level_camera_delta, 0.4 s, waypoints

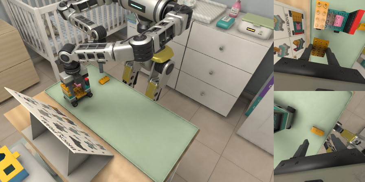R -169 674 860, 0 100 0, 2 0 100, 75. L -250 636 621, 0 100 0, 73 0 69, 47. Base. Camera 787, 3 71 70, 100 -4 0

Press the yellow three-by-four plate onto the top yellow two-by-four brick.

R500500500 L441481553500494501490 B500500500
